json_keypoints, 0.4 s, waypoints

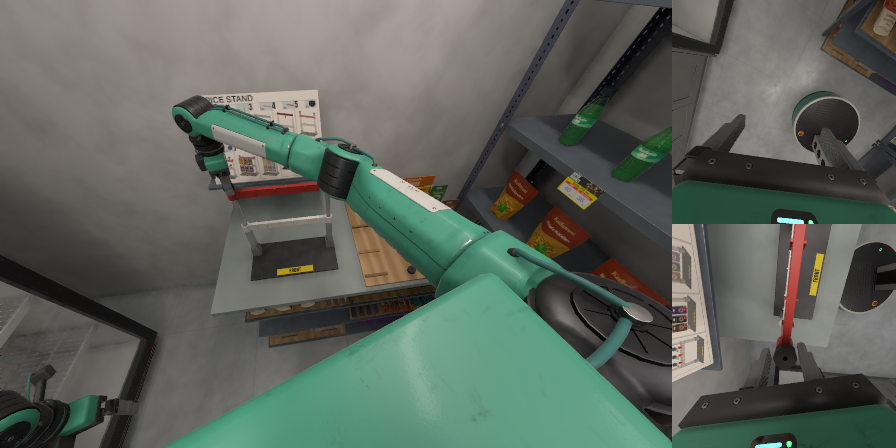R 741 31 1218, 0 0 -100, -100 1 0, 39. L 344 439 987, 0 0 -100, 0 -100 0, 110. Base. Head -26 49. Camera 126 -31 1654, 59 -29 -75, -43 -90 0
{"right": {"points": [741.0, 31.2, 1338.4, 770.2, 31.1, 1218.4, 711.3, 31.4, 1218.5]}, "left": {"points": [343.7, 438.9, 1107.3, 343.6, 374.0, 987.3, 343.4, 504.0, 987.3]}, "base": [0.0, 0.0, 0.000], "head": [-0.447, 0.850]}

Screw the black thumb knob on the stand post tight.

{"right": {"points": [740.8, 30.8, 1337.8, 759.3, 54.0, 1217.8, 722.1, 8.4, 1217.7]}, "left": {"points": [343.8, 439.1, 1107.3, 343.6, 374.0, 987.3, 343.5, 504.0, 987.3]}, "head": [-0.445, 0.852]}
